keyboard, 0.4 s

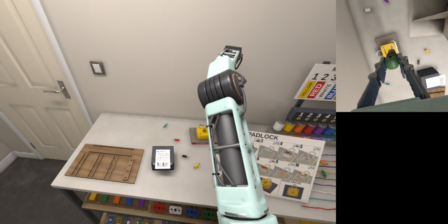R 267 501 654, -1 100 1, -3 1 -100, 31. Base. Camera 774, 0 63 77, 100 0 0

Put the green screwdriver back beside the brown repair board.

> r10 s1 e1 x31
